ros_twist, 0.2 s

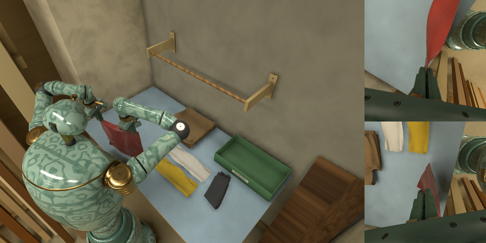R 345 -63 307, 14 1 -99, -99 1 -14, 2. L 344 171 305, 14 0 -99, -99 0 -14, 3. Base. Camera -227 -674 1158, 62 34 -70, 46 -89 -2

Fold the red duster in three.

right_twist: {linear: {x: 0.000, y: 0.000, z: 0.000}, angular: {x: 0.00, y: 0.00, z: 0.00}}
right_gripper: {position: 0.002}
left_twist: {linear: {x: 0.000, y: 0.000, z: 0.000}, angular: {x: 0.00, y: 0.00, z: 0.00}}
left_gripper: {position: 0.003}
cmd_vel: {linear: {x: 0.000, y: 0.000}, angular: {z: 0.00}}
